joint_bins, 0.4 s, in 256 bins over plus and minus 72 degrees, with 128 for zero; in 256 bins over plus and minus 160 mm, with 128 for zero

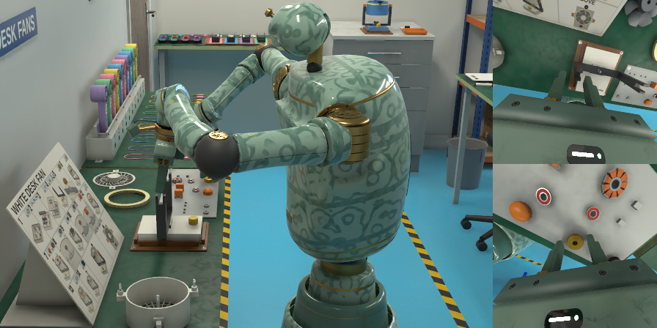R joints 29 97 -46 132 97 -76 -152, 318 -403 21, 0 0 -100, 58 -81 -1, 44. L joints 102 23 -82 106 122 -116 111, 491 49 176, 16 -3 -99, -16 -99 0, 34. Torso joints 246. Base. Camera 577 1683 807, -17 -93 -33, -98 17 1

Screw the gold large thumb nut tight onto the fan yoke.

127 126 128 127 126 127 129 10 135 150 130 139 147 121 122 78 129 128 128 128
